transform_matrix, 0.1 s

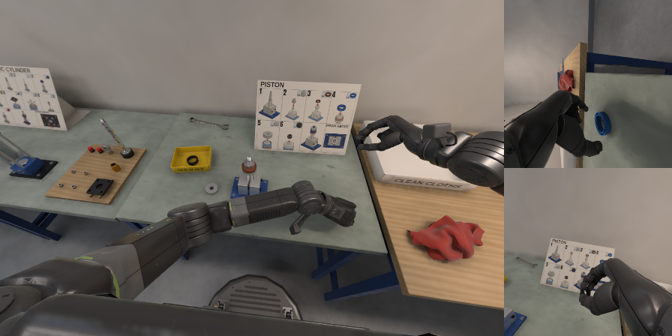R 471 -256 290, 30 53 -80, 95 -10 29, 10, tips 16 34 124, 24 57 125, 6 61 125, -10 43 56, -22 42 51. L 386 -263 43, 57 -35 -75, 53 85 0, 43, tips 15 -7 125, 15 -87 126, 6 -44 74, -10 -40 66, -21 -40 59. Base. Head 6 50. Camera 75 4 640, 62 6 -78, 10 -100 0
right matrix: -0.076 0.952 0.296 0.471 0.844 -0.096 0.527 -0.256 0.530 0.290 -0.797 0.290; gripper: 0.010; thumb: 0.016 0.034 0.124; index: 0.024 0.057 0.125; middle: 0.006 0.061 0.125; ring: -0.010 0.043 0.056; little: -0.022 0.042 0.051
left matrix: -0.633 0.525 0.569 0.386 0.394 0.851 -0.347 -0.263 -0.666 0.004 -0.746 0.043; gripper: 0.043; thumb: 0.015 -0.007 0.125; index: 0.015 -0.087 0.126; middle: 0.006 -0.044 0.074; ring: -0.010 -0.040 0.066; little: -0.021 -0.040 0.059
base: 0.000 0.000 0.000
head: 0.098 0.879

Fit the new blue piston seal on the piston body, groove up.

right matrix: -0.077 0.952 0.297 0.472 0.844 -0.096 0.527 -0.256 0.530 0.291 -0.796 0.291; gripper: 0.000; thumb: 0.016 0.049 0.119; index: 0.023 0.053 0.124; middle: 0.006 0.051 0.121; ring: -0.011 0.043 0.056
left matrix: -0.632 0.527 0.569 0.389 0.394 0.850 -0.350 -0.267 -0.668 0.003 -0.744 0.030
